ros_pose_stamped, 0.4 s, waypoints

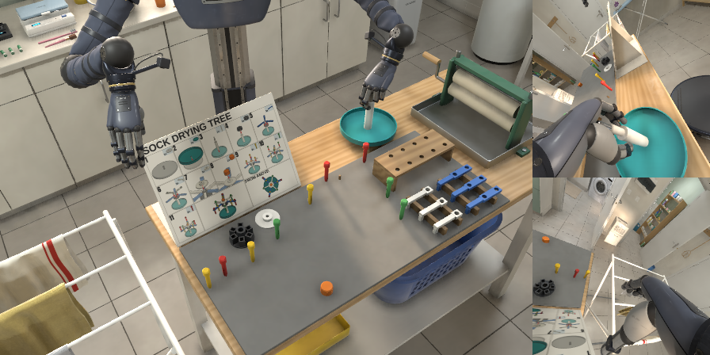R 546 -240 1195, 0 0 -100, 100 0 0, 96, tips 15 -12 123, 21 106 124, 4 106 125, -13 107 122, -28 104 102. L 205 435 986, -1 0 -100, -65 76 0, 33, tips 16 -23 125, 24 -71 125, 6 -70 125, -10 -40 62, -22 -39 56. Base. Camera 1489 -5 1984, -71 5 -71, 12 99 -5
right_pose: {position: {x: 0.5456, y: -0.2403, z: 1.1954}, orientation: {x: -0.707, y: -0.707, z: 0.000, w: 0.000}}
right_gripper: {position: 0.0960}
right_thumb: {thumb_x: 0.0150, thumb_y: -0.0121, thumb_z: 0.1231}
right_index: {index_x: 0.0211, index_y: 0.1057, index_z: 0.1242}
right_middle: {middle_x: 0.0040, middle_y: 0.1063, middle_z: 0.1253}
right_ring: {ring_x: -0.0125, ring_y: 0.1067, ring_z: 0.1216}
right_little: {little_x: -0.0282, little_y: 0.1044, little_z: 0.1022}
left_pose: {position: {x: 0.2045, y: 0.4352, z: 0.9865}, orientation: {x: 0.344, y: -0.939, z: 0.000, w: 0.005}}
left_gripper: {position: 0.0326}
left_thumb: {thumb_x: 0.0155, thumb_y: -0.0227, thumb_z: 0.1247}
left_index: {index_x: 0.0236, index_y: -0.0706, index_z: 0.1254}
left_middle: {middle_x: 0.0061, middle_y: -0.0700, middle_z: 0.1253}
left_ring: {ring_x: -0.0099, ring_y: -0.0402, ring_z: 0.0618}
left_little: {little_x: -0.0219, little_y: -0.0392, little_z: 0.0558}
base: {forward: 0.0000, left: 0.0000, turn_left: 0.000}

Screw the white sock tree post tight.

right_pose: {position: {x: 0.5462, y: -0.2405, z: 1.1951}, orientation: {x: -0.707, y: -0.707, z: 0.000, w: 0.000}}
right_thumb: {thumb_x: 0.0149, thumb_y: -0.0120, thumb_z: 0.1231}
right_index: {index_x: 0.0211, index_y: 0.1056, index_z: 0.1243}
right_ring: {ring_x: -0.0126, ring_y: 0.1067, ring_z: 0.1216}
left_pose: {position: {x: 0.2048, y: 0.4338, z: 0.9857}, orientation: {x: 0.708, y: -0.707, z: -0.003, w: 0.001}}
left_gripper: {position: 0.0327}
left_thumb: {thumb_x: 0.0154, thumb_y: -0.0229, thumb_z: 0.1247}
left_middle: {middle_x: 0.0066, middle_y: -0.0700, middle_z: 0.1253}
left_ring: {ring_x: -0.0099, ring_y: -0.0401, ring_z: 0.0644}
left_little: {little_x: -0.0213, little_y: -0.0391, little_z: 0.0588}
